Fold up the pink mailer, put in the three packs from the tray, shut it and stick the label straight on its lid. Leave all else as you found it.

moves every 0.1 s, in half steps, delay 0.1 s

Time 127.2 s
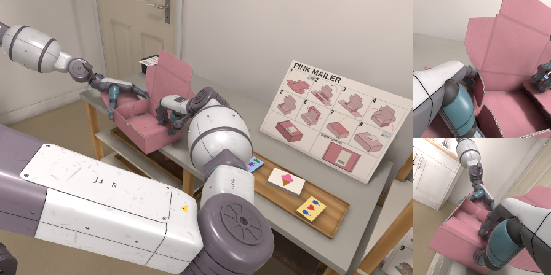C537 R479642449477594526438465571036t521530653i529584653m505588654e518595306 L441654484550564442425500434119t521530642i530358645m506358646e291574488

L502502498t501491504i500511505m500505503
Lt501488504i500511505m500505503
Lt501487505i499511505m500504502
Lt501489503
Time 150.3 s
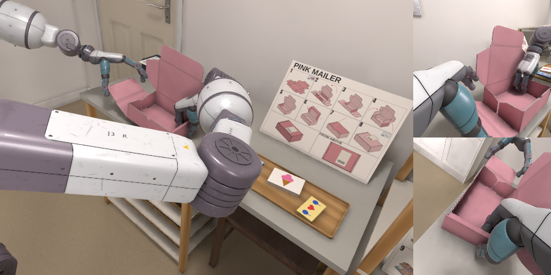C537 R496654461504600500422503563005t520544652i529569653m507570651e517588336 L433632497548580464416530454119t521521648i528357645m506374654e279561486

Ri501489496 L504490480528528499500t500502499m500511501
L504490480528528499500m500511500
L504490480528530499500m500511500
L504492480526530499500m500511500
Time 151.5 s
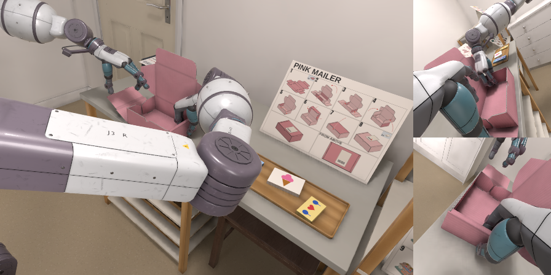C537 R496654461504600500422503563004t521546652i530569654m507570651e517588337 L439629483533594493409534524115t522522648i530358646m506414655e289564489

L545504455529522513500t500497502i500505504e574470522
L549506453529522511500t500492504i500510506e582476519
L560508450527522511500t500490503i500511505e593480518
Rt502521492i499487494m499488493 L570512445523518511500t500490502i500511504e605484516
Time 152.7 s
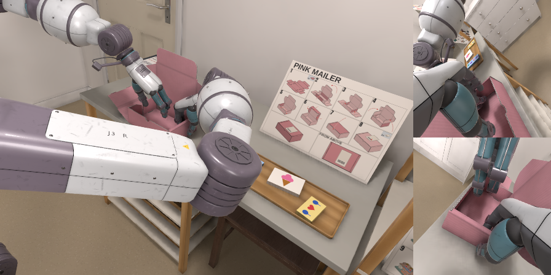C537 R496654461504600500422503563003t520546652i529569653m505570651e517588337 L467633461519596523419502558064t522488654i530392655m506416654e331557496

Lt500489500i500511500
Lt500489500i500511500
Lt500490500i500511500
Lt500496500i500511500
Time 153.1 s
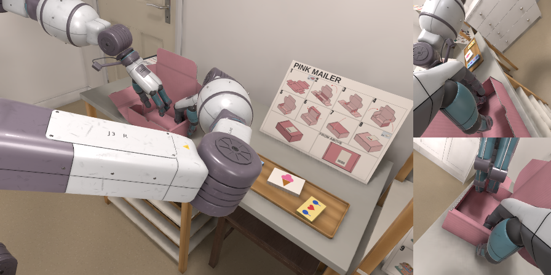C537 R496654461504600500422503563003t520546652i529569653m505570651e517588337 L467633461519596522419502558043t522475654i530406655m506416654e331557496

Lt499496500i500506500
Lt499513500i500507500m500506501
Lt501523500i501512497m500512495
Lt503522501i502512497m501512495
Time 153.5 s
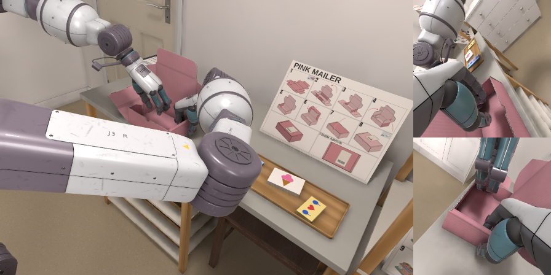C537 R496654461504600500422503563003t520546652i529569653m505570651e517588337 L467633461519596522419502558034t521472654i530416655m506417655e331557496

Lt504521500i502512496m501511495
Lt503516499i500512495m501511494
Lt501515498i499511495m500511494
Lt499513498i499511495m500510494
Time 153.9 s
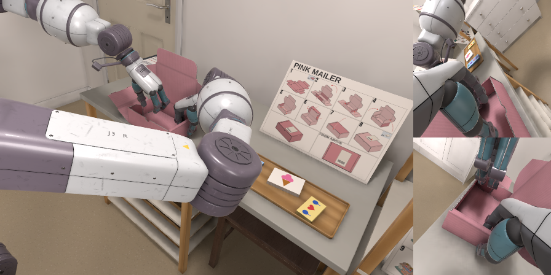C537 R496654461504600500422503563003t520546652i529569653m505570651e517588337 L467633461519596522419502558046t525500654i531433650m507433648e331557496

Lt499511498i499511494m500510493
Lt499510498i499510494m500509493
Lt499510496i499510493m500509492
Lt499512495i499509493m500509492
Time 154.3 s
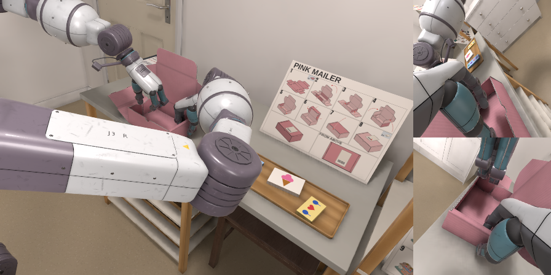C537 R496654461504600500422503563003t520546652i529569653m505570651e517588337 L467633461519596522419502558048t524515651i530447642m507447639e331557496

Lt499510496i499507494m500508492
Li499504495m501508491
L504502500i499503496m501507491
L517506496i500502496m500507491
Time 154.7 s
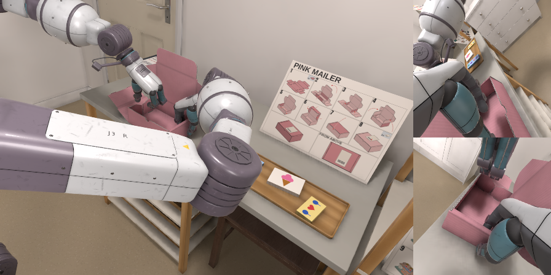C537 R496654461504600500422503563003t520546652i529569653m505570651e517588337 L467633461519596522419502558050t523527647i529456634m507457628e331557496

L531512489502498502500i500502496m500505491e536500498
L540516486m500503493e545502497
L542516487i500501497m500501495e547506495
L538516486i500501497m500501496e541512494
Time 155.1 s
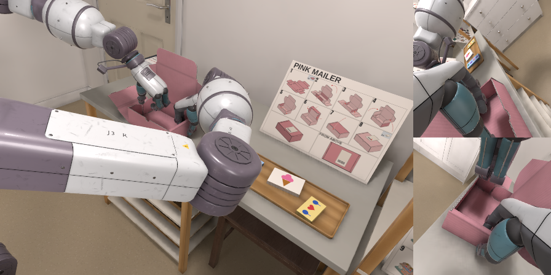C537 R496654461504600500422503563003t520546652i529569653m505570651e517588337 L472635460518596523418501557046t523528646i528459629m508464617e337558495

L538516486500498498500i500501497m500500496e539512494
L538516486i500501497m500500496
L538516486500498500500i500501496m500500496
L538514486500498500500m500499496
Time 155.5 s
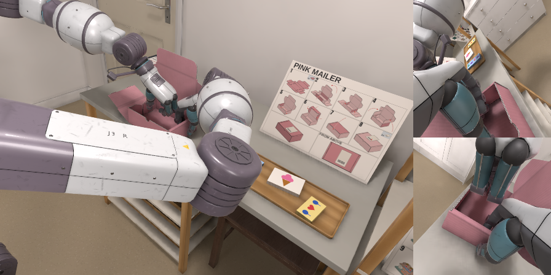C537 R496654461504600500422503563003t520546652i529569653m505570651e517588337 L479638457518596523418502557045t523528646i528460626m508465612e345560494

L536514488i500501497m500499497
L521510492i500501497m500499497
L508504499i500501496m500499496
hold
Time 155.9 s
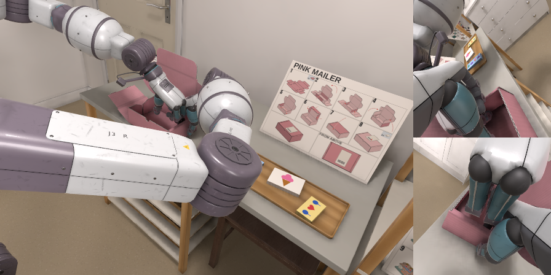C537 R496654461504600500422503563003t520546652i529569653m505570651e517588337 L487641454517596523417501556045t523528646i528462621m508464607e352562492

Li500500497m500499497
L500502500i500500497m500499497
L502508500i500500497m500499497
L502516500i500500497m500499497
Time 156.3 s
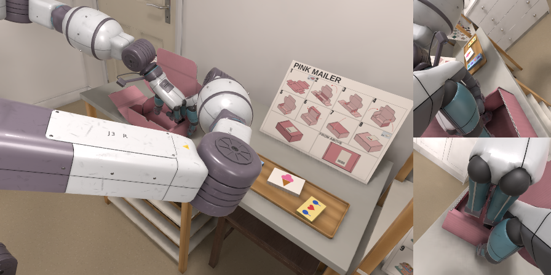C537 R496654461504600500422503563003t520546652i529569653m505570651e517588337 L487641454518596523417502556045t523528646i528462617m508463602e352563492

L504522498i500500497m500499497
L504520498i500500497m500499497
Li500500497m500499497
Li500500497m500498497
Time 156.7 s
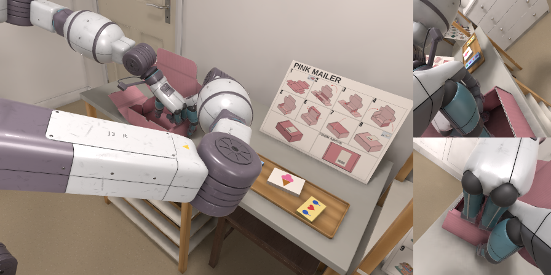C537 R496654461504600500422503563003t520546652i529569653m505570651e517588337 L487645454518596523417502556046t523528646i528462613m508461598e353565492

Li500500497m500498497
Li500500497m500498497
L500504500i500500497m500498497e502494500
L502516500i500500497m500498497
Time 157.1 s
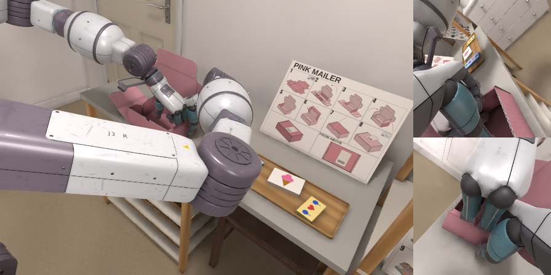C537 R496654461504600500422503563003t520546652i529569653m505570651e517588337 L487645454518596523417502556047t523528646i528462609m508459594e353565492

L502528502i500499497m500498497
L500534502i500499497m500498497
L500532500i500499497m500498497
L498536502i500499499m500498497
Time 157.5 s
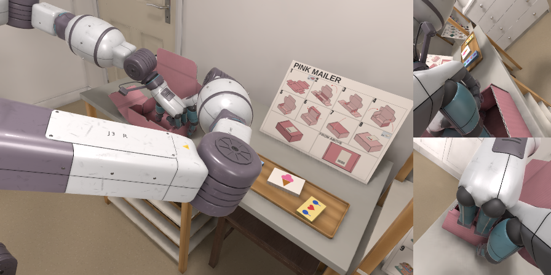C537 R496654461504600500422503563003t520546652i529569653m505570651e517588337 L488648454518596523417502556049t523528646i528462602m508456590e354567491

L496544502m500498497
L494544503i500499503
hold
hold
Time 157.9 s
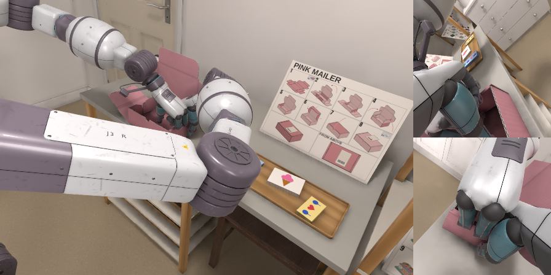C537 R496654461504600500422503563004t520546652i529570653m505570651e517588337 L488649453518596522417503556049t523528646i528463596m508454586e354568491

hold
Li500499504
Rt502513496i500491497m501492496
R502500500500498502500t500503499i500498499m500498499
R502496500502498504500t500499500i500501500m500501500 L491540505i500498504
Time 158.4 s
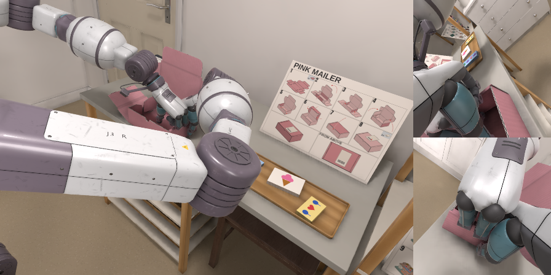C537 R496654461504600500422503563004t520546652i529570653m505570651e517588337 L488649453518596521417503555049t523529646i528464596m508454586e355568491

R504494502504496504500 L491542505
R504492502t500499500 L491544505
Ri500500499m500500499
R504498502t500496500i500503500m500503500 L489546505
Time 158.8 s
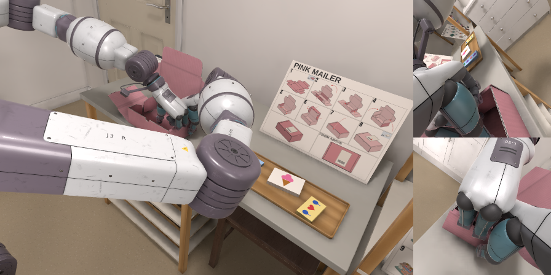C537 R496653461502600502421500561008t520544652i529572654m505572652e517589336 L489650453518596522417503555049t523529646i528463594m508454586e355568491

Rt501490500i500509500m500510501 L489548505
Rt501487501i500515501m500515502 L489550505
Rt501487501i500518500m501517502
Rt501488501i500519500m501514502 L489550507
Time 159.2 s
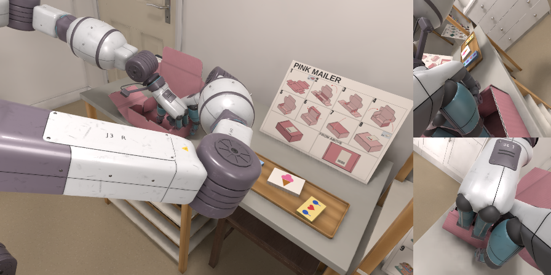C537 R496652461502600502421500561031t520533653i530585654m505585653e517588336 L489650453518596521417503555049t523529646i528464593m508454586e355568491

Rt501488500i500514499m501511501
R502504504t501488500i500508500m500510500
R499504506t500489500i500504501m500509500
R497504508t500493500 L489542507
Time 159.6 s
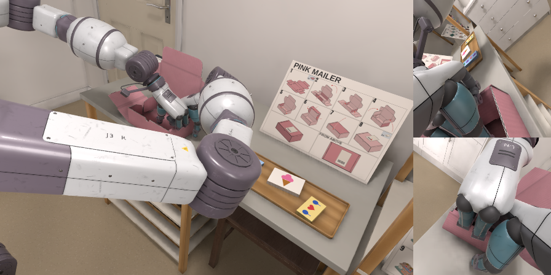C537 R496652461502600502421500561062t521519653i530601654m506600654e517588336 L489650453517596521417503555049t523529646i528464593m508454586e355568491

R495504511500500498500e502494504 L487520507e492500501
R491502511m500499500e501492506 L487496507e487488505
R489500513502500496500 L489474507e485480506
R487500511i500499500 L485452506e479474508
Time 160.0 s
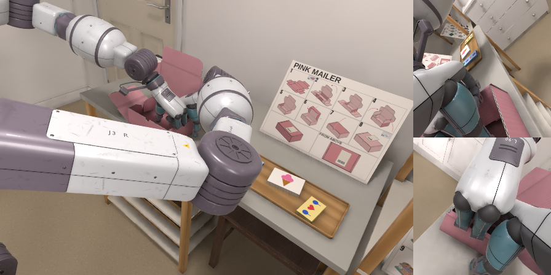C537 R494652463503600502421501561069t521514653i530603655m506604654e517588337 L487649454516596522417501555050t523529646i528462599m508454586e354566491

R487500507500500496500 L467442510e456466513
R487498507500500496500m500499500 L444448518e438466515
R487500509 L427458526e422472515
R487502509502500496500 L418464533498500500500e412478512
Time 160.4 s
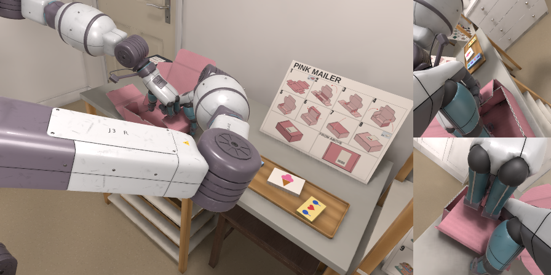C537 R492652465506600503421503561069t521513653i530602655m506603654e516587339 L479638457518596524417502556050t523529646i528462600m508454586e346560494

R493512505 L415470541494502499500e402480509
R498520502500500500500 L414474549492504499500e399484505
R500524500 L417476557488504499500e401494499
R500522498 L418480563486504498500e400502495
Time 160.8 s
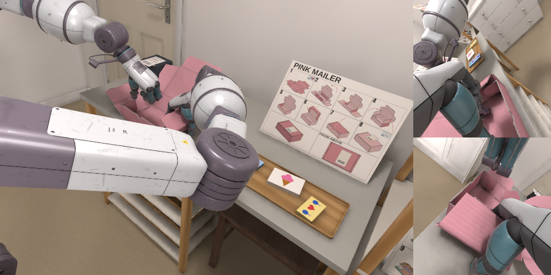C537 R491654466506600504421503561068t521513653i529602655m506602654e516588339 L462631465519596520418505557050t523529646i528462600m508454586e326556496

R500520498 L418482567484506498500e405510489
L420486566484506500500e411510488
Ri501501500 L431486559486504498500
L447490544490504499500
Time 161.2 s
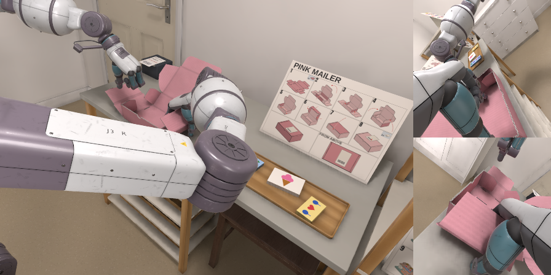C537 R491655466505600505421501561068t521513653i529601654m506602654e516589339 L445627478521597510420512559050t523529646i528462600m508454586e306557494

Ri501502500 L473494527
Ri501502500
L504502502498500502500
Ri501503501
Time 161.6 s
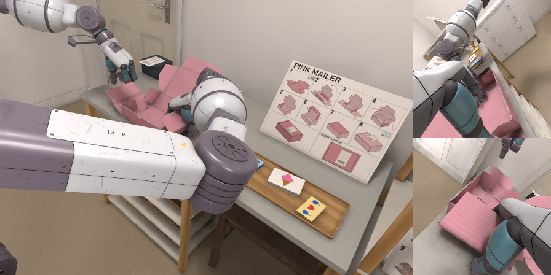C537 R491655466505600505421501561068t521513653i530601654m506602654e516589339 L440626482522597506421514560050t523529646i528462600m508454586e299559493

hold
R500516498 L500502500
hold
Lt500499500i500499509m500500502
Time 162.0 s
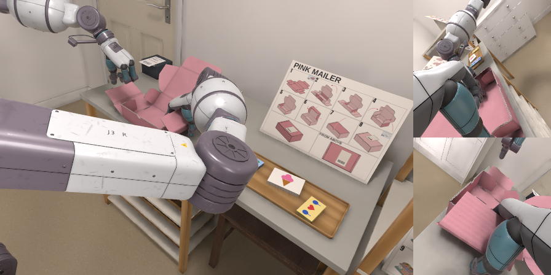C537 R491655466505600505421501561068t521513653i530601654m506602654e516589339 L440626482522597506421514560050t523529646i528462600m508454586e299559493

Ri501503501 Lt499496502i501490534m500499518
Lt499491504i502455553m499475552
Lt499488505i503422543m499440563
Ri501504500 Lt500489504i501426518m498426544
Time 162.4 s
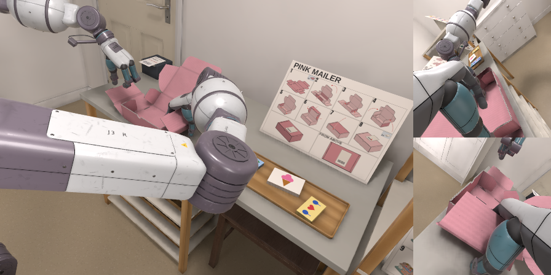C537 R491654466505600505421501561068t521513653i530601655m506602654e516589339 L440626482522597506421514560063t522523649i530434648m507444625e299559493

Li499462501m499448516
Lt500497501i499481496
Lm500486499
hold
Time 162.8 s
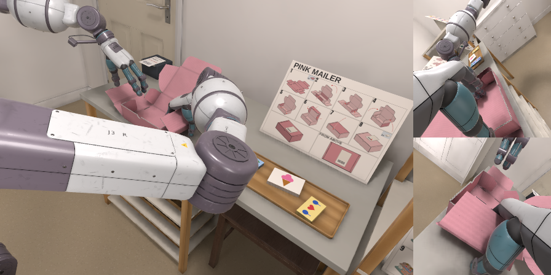C537 R491655466505600505421501561068t521513653i530602655m506602654e516589339 L440626482522597506421514560116t522514652i530375655m506379655e299559493

hold
Lm500498500
Ri500504501
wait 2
Ri500505500 Li499498499m500502500
Li497498499m500524498
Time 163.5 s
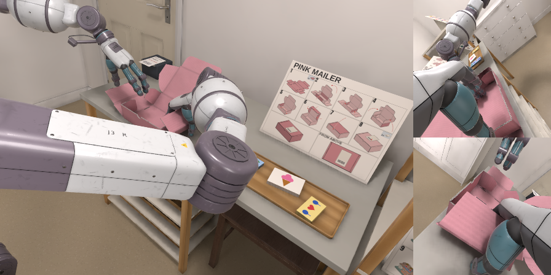C537 R491654466505600505421501561068t521513653i530602655m506602654e516589339 L440626482522597506421514560119t522514652i530372654m506370654e299559493

Li494498499m500553482
Ri501505500 Li493498499m502566454
Lm503547449
Lm502520464
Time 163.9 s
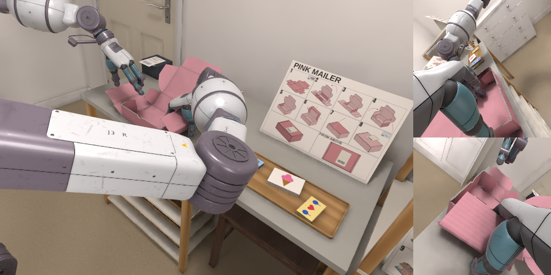C537 R491655466505600505421501561069t521513653i530602655m506602654e516589339 L440626482522597506421514560095t522514652i524371653m506425634e299559493

Lm501505486
Lm500502492
Lm500501494
hold
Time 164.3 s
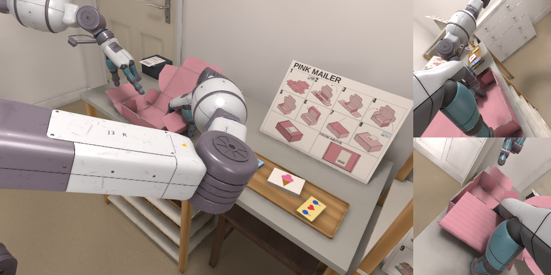C537 R491655466505600505421501561069t521513653i530602654m506602654e516589339 L440626482522597506421514560084t522514652i522373654m508445597e299559493

R498520498 L505504509t500493502i500503501
R498524498 L511508525500502502500t500489501i500506501
R500526498 L520510540500502504500t500487501i500509501
R500526500 L525512549497502506500t499489500i499510500e536504506
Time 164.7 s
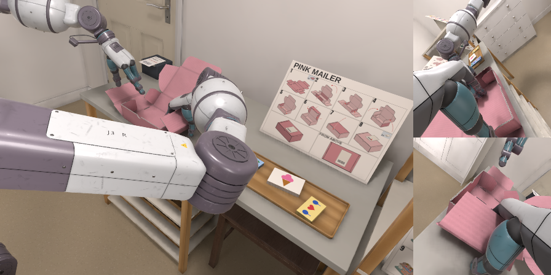C537 R491655466505600505421501561069t521513653i530602654m506602654e516589339 L440626484521598506421514560076t522508653i522376655m508446593e300560493

L525512549497504506500t499490500i499510500e540504506
L527512547499504506500t500490500i500510500e542502507
Ri501506501 L525512547499502506500t500490498i500510498e542504507
L527508549500502504500t501490493i500510493e542504505
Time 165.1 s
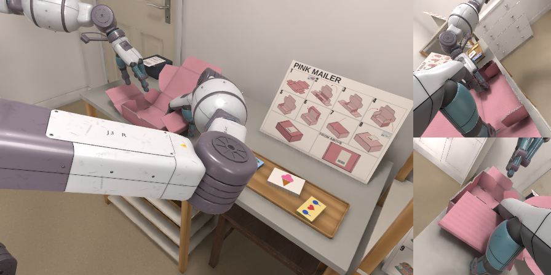C537 R491655466504600505421500561068t521513653i530602654m506602654e515590339 L445628493518598504422512562055t521494653i521390655m508446593e309561494

L525512547500504504500t502490486i501510488e544504505
L523516543500504504500t503490482i503509484
R498526498i500506500 L524518541500502504500t502493487i503508487
L524518539500500504500t500493493i502508493
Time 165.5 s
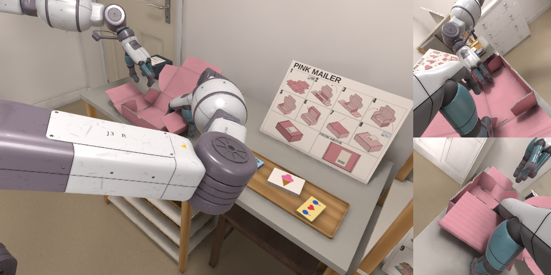C537 R491655466504600505421500561068t521513653i530601655m506602654e516590339 L450630502515599502424510564033t524479640i523405642m508446593e317562495

Ri500507500 L521522530t500493498
L517526524500502502500t500497500
L514528518i500504500
Ri501507501 L513530513
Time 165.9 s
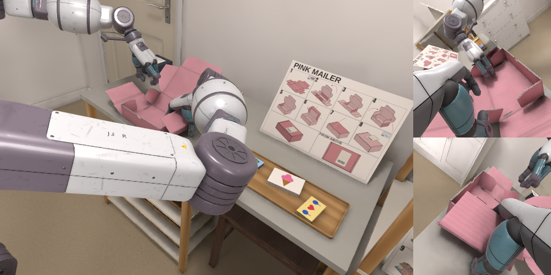C537 R491655466504600505421500561068t521513653i530602654m506602654e516590339 L454634508513599502424509564022t524472633i525413635m508446593e325565495

L513530511t500496500
L513528511t500498499i500502499e516506498
L511528511t500500499i500501500
L509526507t500498500i500500501
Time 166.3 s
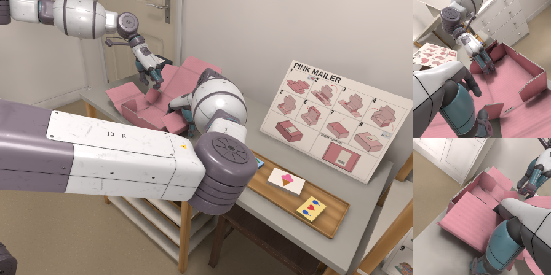C537 R491655466504600505421500561068t521513653i530602655m506602654e516590339 L456640510513599501424509565018t524469634i525416635m508446593e329568494

L506528505t500497499i500503499m500500499
L504526504t499500500i500499500m500499500
Ri501508501 L504526504t500499500i500499500m500500501
L504524504m500500501
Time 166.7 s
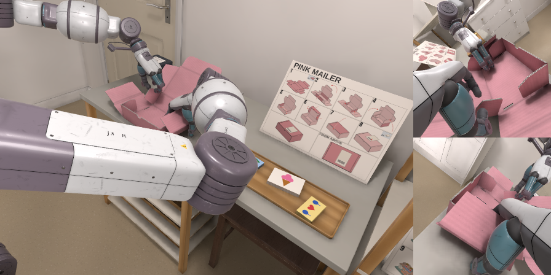C537 R491655466504600505421500561068t521513653i530602655m506602654e515590339 L457645511513599502424509565016t524468633i526418635m508446592e331570494

L504522502
Ri501508500
hold
hold
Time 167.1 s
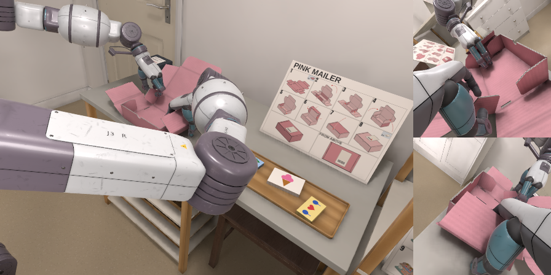C537 R491655466504600506421500561068t521513653i530602655m506602654e516590339 L458648511513599502424509565016t524467633i526416635m508446593e332572493

Ri501508500
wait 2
Ri501508500 L502506504
L503506506
hold
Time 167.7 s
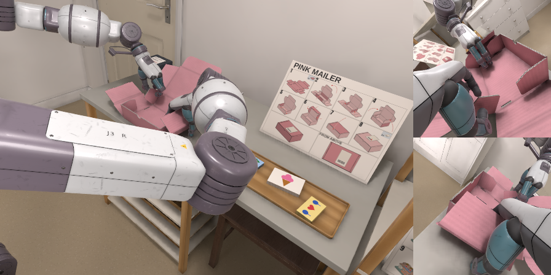C537 R491655466504600505421500561069t521513653i530602654m506602654e515590339 L458648511513599502424509565016t524467633i526416635m508446593e332572493

L502502502
hold
Lt500499500i500501500
Lt500496500i501505500
Ri501508501 L502502500t500495500
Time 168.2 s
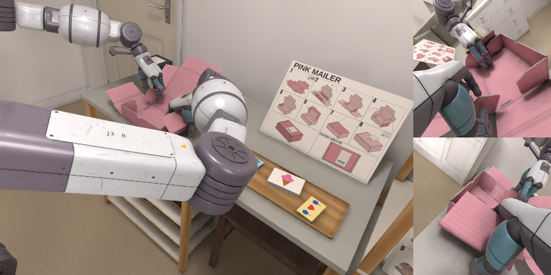C537 R491655466504600505421500561069t521513653i530602654m506602654e515590339 L458648511513599502424509565016t524467633i526416635m508446593e332573493

Li501505500
Li500505500
Li500505500
Ri501509500 Lt499499500i500505500
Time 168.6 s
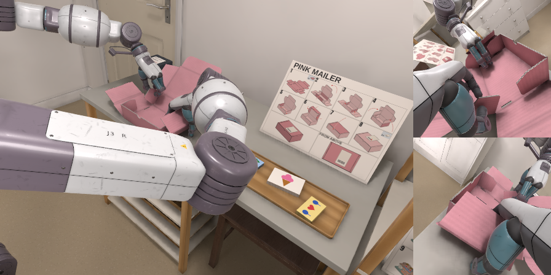C537 R491655466504600505421500561069t521513653i530602655m506602654e516590339 L458648511513599502424509565008t525462633i527422635m508446593e332572493

Lt500498500i501505500
Lt500496500i501505500
Lt500496500i500505500
L500504502502498500500t500496500i500505500
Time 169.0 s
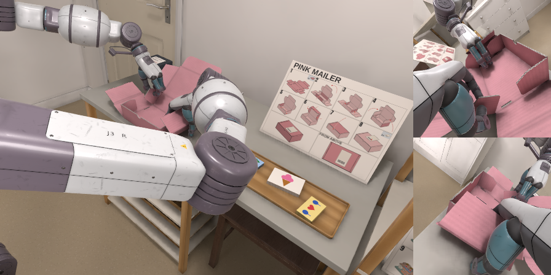C537 R491655466504600505421500561069t521513653i530602655m506602654e516590339 L458648511513599502424509565002t524460633i527429635m508446593e332572493

L496506498509498495500t500496500i501505500
L491506491515500488500t500496500e456494501
L485508486522500480500t500496500i500502500e437496501
L484510482527500477500t500499499i500502499e430498498
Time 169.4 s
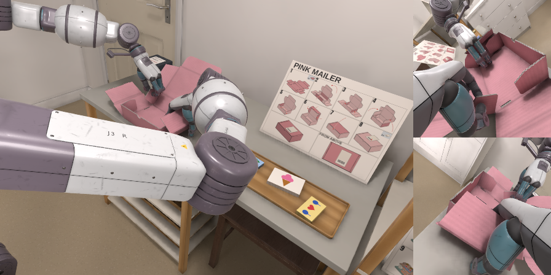C537 R491655466504600505421500561069t521513653i530602655m506602654e515590339 L457649510517598508424508565000t524456633i528434636m508446593e327572494

L482514480529500475500t501493496i501508495m500500497e428504496
L484516482529500475500t502487493i503513492m500500496e430506492
L484518482529500475500t503483491i503515490e437508491
L484520482529502477500t503484491m500500496e445504492
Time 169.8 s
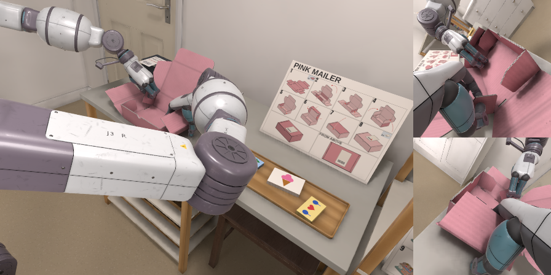C537 R491655466504600505421500561069t521513653i530602655m506602654e515590339 L455649507533591527425507566000t524454633i528436635m508445590e313571493

L486520482527502477500t503483491i503516490m500500496
L488520485524502481500i503516490m500500496
L491520489518500486500m500500496
L495520493511500491500m500500496
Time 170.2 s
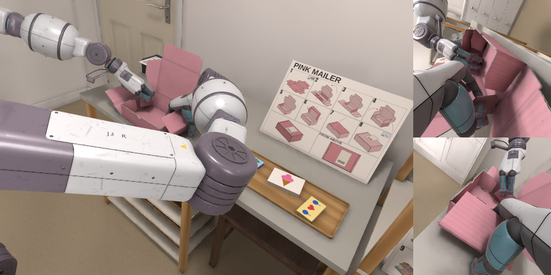C537 R491655466504600505421500561069t521513653i530602655m506602654e516590339 L452651504547577543427506568000t524454633i529436635m508445585e304572492

L498516498505502494500
Lm500500496
hold
L504510500500500502500
